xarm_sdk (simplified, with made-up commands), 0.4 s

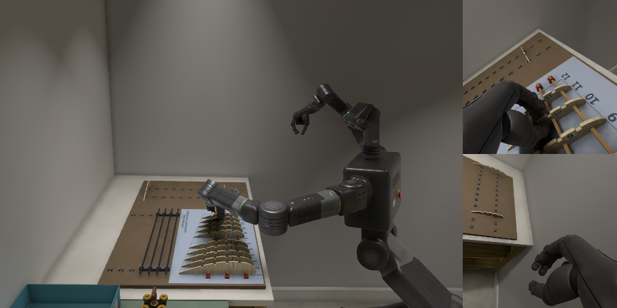R 431 -203 333, 0 0 -100, 100 0 0, 14, tips 15 32 125, 23 62 125, 7 61 125, -10 40 66, -22 40 59. L 561 296 38, -5 -18 -98, -49 86 -13, 4, tips 14 -37 125, 24 -57 125, 8 -56 126, -10 -43 56, -22 -42 50. Base. Camera -242 1615 820, 48 -82 -31, -86 -51 4
right.set_servo_cartesian([431.0, -202.7, 332.7, -180.0, 0.1, 90.1])
right.set_gripper_position(127)
right.move_thumb(14.7, 31.9, 124.6)
right.move_index(23.3, 61.6, 125.2)
right.move_middle(6.7, 60.9, 125.1)
right.move_ring(-9.8, 40.5, 65.7)
right.move_little(-21.5, 39.6, 59.1)
left.set_servo_cartesian([560.8, 296.1, 37.9, -172.4, -7.5, -151.5])
left.set_gripper_position(40)
left.move_thumb(14.1, -37.1, 124.6)
left.move_index(24.2, -56.8, 124.8)
left.move_middle(7.5, -56.4, 125.8)
left.move_ring(-9.8, -43.2, 55.5)
left.move_little(-21.8, -42.0, 50.4)
base.move(0.0, 0.0, 0.0)

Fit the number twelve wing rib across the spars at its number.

right.set_servo_cartesian([431.1, -202.9, 332.5, -180.0, 0.0, 90.1])
right.set_gripper_position(129)
right.move_thumb(14.7, 31.9, 123.9)
right.move_index(23.5, 62.0, 125.4)
right.move_middle(6.7, 61.4, 125.1)
right.move_ring(-9.9, 40.9, 65.1)
right.move_little(-21.3, 39.5, 58.9)
left.set_servo_cartesian([561.7, 295.0, 50.3, -172.4, -7.5, -151.5])
left.set_gripper_position(146)
left.move_thumb(15.1, -32.1, 124.6)
left.move_index(24.2, -64.0, 125.0)
left.move_middle(6.5, -61.4, 125.8)
left.move_ring(-9.7, -38.9, 62.0)
left.move_little(-21.7, -39.8, 58.1)
base.move(0.0, 0.1, 0.0)
